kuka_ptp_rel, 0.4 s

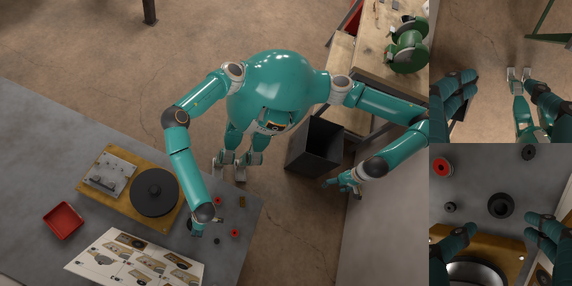R joints 105 64 -105 77 111 -70 34, 554 -319 124, -1 0 -100, 99 -11 -1, 62, tips 0 -40 145, 12 39 147, -12 39 147. L joints 106 80 -85 117 -75 82 -34, 413 243 215, 1 0 -100, -3 -100 0, 62, tips 0 40 146, 12 -39 146, -12 -39 147. Torso joints 470. Base. Camera 681 -392 1103, -43 13 -89, -1 99 14

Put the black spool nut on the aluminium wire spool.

R: PTP_REL {A1 -4.19, A2 -1.95, A3 -1.65, A4 -1.45, A5 -0.75, A6 5.13, A7 -1.14}
R: GRIP(61.7)
L: PTP_REL {A1 0.01, A2 0.02, A3 0.00, A4 0.07, A5 0.00, A6 -0.01, A7 0.04}
L: GRIP(62.1)
